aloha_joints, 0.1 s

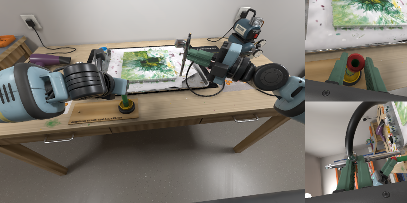R joints 80 61 -49 116 110 -12 -124, 578 -169 1027, 60 80 2, 1 2 -100, 8. L joints 112 35 -84 115 42 -72 -114, 589 76 906, 69 -23 -69, -31 -95 0, 31. Torso joints 344. Base. Head -6 49. Camera 210 -7 1241, 65 -6 -76, -10 -100 0
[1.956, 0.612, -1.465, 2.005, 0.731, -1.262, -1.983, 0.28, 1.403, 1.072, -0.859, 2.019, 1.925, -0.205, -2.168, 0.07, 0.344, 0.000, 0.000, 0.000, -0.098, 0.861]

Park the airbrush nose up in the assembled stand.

[1.934, 0.601, -1.481, 1.970, 0.723, -1.239, -1.991, 0.00, 1.401, 1.064, -0.853, 2.009, 1.930, -0.213, -2.176, 0.00, 0.343, 0.000, 0.000, 0.000, -0.099, 0.860]
